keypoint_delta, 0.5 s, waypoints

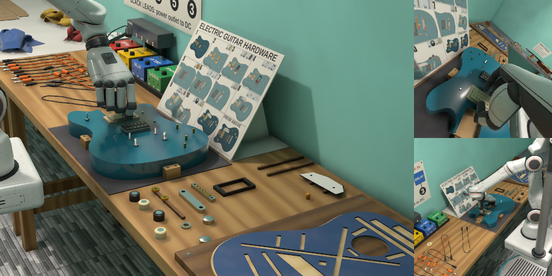R -223 666 1635, 2 100 -3, 52 -4 -85, 18, tips 24 40 154, 24 95 156, 9 62 105, -14 57 94, -31 56 85. Base. Camera 1520, 1 41 91, 100 -2 0

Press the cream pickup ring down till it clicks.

R499516500498500503503499496t500498501i500500500m500500500r500500500l500500500 B500500500
